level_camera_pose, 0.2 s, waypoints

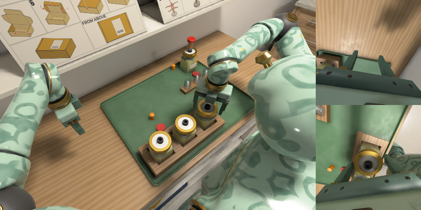R 173 526 391, 0 100 0, 92 0 -40, 89. L -295 482 300, -1 100 -1, -59 0 81, 60. Base. Camera 662, -3 79 61, 100 4 0
R543632348500600500592500460089 L426620325499600499441500581060 B500500500

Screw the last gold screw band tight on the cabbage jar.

R543632348500600500590500543089
